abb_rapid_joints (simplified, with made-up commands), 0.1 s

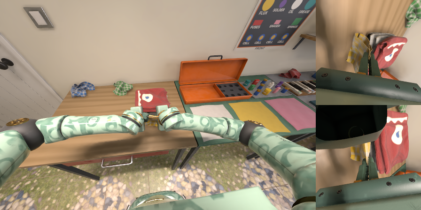R joints 54 28 -73 117 47 -100 16, 491 -58 876, 64 15 -76, 77 0 64, 4. L joints 74 24 -94 113 52 -96 33, 497 28 880, 65 -13 -75, 76 1 65, 4. Torso joints 314. Base. Head -8 48. Camera 154 -11 1349, 66 -9 -74, -14 -99 0
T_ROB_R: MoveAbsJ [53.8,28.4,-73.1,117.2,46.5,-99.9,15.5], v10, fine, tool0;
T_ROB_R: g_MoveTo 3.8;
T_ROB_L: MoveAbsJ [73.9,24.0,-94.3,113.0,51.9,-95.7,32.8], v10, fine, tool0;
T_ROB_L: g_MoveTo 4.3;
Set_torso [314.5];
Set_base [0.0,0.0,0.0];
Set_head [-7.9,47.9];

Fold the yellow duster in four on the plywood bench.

T_ROB_R: MoveAbsJ [51.3,29.2,-74.9,118.8,40.8,-98.8,16.9], v100, fine, tool0;
T_ROB_R: g_MoveTo 0.0;
T_ROB_L: MoveAbsJ [71.2,24.1,-96.1,114.4,46.2,-96.8,35.6], v150, fine, tool0;
T_ROB_L: g_MoveTo 0.0;
Set_base [0.0,-0.1,0.0];
